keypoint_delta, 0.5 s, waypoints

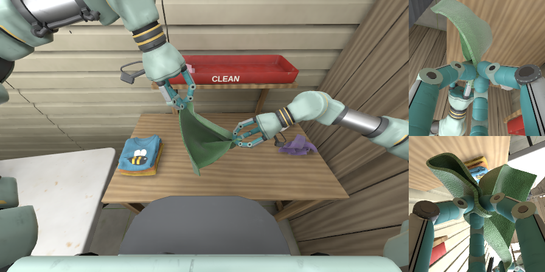R 120 382 325, -78 63 1, -48 -58 -66, 4, tips 0 -10 145, 8 5 144, -9 5 144. L -60 229 325, 29 96 -1, -66 21 72, 0, tips 0 8 142, 3 -6 141, -8 2 140. Base. Head 0 48. Camera 640, 0 75 67, 100 0 0

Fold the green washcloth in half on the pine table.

R502410493583559524541548477t500529479i467481468m534481467 L468559495509500523538484476t500477484i474519473m530510475 B500500500
